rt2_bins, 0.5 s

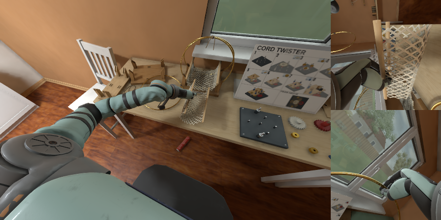R 569 -378 1367, 57 -26 -78, 71 -34 62, 0, tips 11 38 103, 18 42 104, 3 40 104. L 541 104 898, 74 -3 -67, -9 99 -14, 0, tips 11 -38 102, 18 -45 104, 6 -50 105. Base. Head 24 49. Camera 131 31 1353, 50 27 -83, 40 -91 -5

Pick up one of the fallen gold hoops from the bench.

0 128 128 128 128 128 128 255 128 128 128 128 128 128 128 128 128 129 128 126 124 127 128 255 129 128 129 128 127 129 128 129 128 128 128 128 128 128
